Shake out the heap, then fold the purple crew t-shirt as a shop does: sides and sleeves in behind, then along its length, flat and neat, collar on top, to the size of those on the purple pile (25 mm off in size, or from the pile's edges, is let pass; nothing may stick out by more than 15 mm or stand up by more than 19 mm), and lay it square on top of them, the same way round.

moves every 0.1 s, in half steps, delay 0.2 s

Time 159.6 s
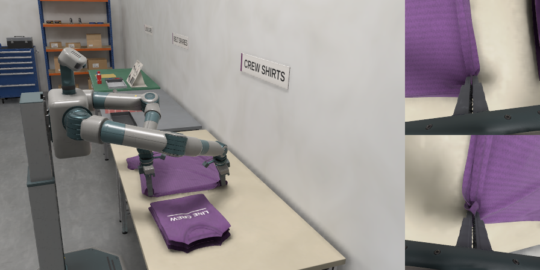C521 R530746714512591540469465588004e470655626 L435747681506600503533501406003e426643756

R498498501 L498498501
hold
hold
hold
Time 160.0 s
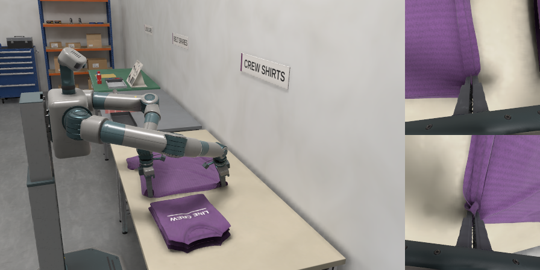C521 R530747714512591540469465588004e470656626 L435748681506600503533501406003e426645755

hold
hold
R498498501499502498506 L496498500500500500507
R498494501498500501500 L497496499
R497492499498500501513 L497494499500500500509
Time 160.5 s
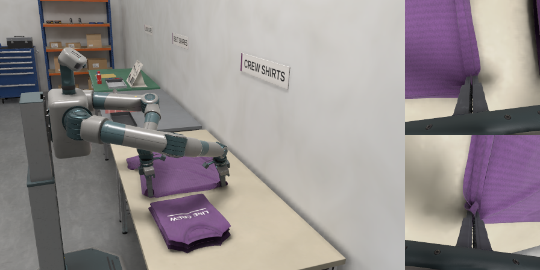C521 R530747714512591540469465588004e470655626 L435748681506600503533501406003e426644756

R498488497 L500490496
R499488494500500500507 L501490493499500498506
R502488487 L502490487
R504490482 L504492482
